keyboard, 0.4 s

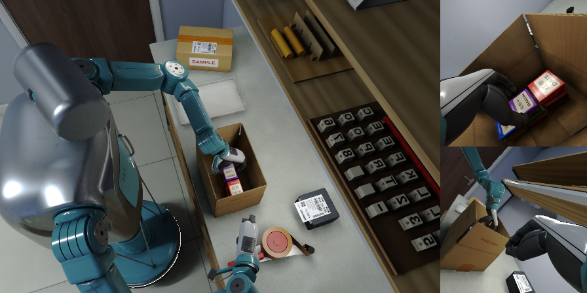R 118 930 253, 12 82 56, 18 -57 80, 0, tips 15 41 124, 21 51 126, 5 49 125. L 82 1053 494, -12 99 -9, -95 -14 -29, 56, tips 15 -11 124, 21 -82 125, 4 -82 125. Base. Camera 1161, 4 87 49, 100 -4 0

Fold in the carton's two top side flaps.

L> a1 r109 w4 e3 l1
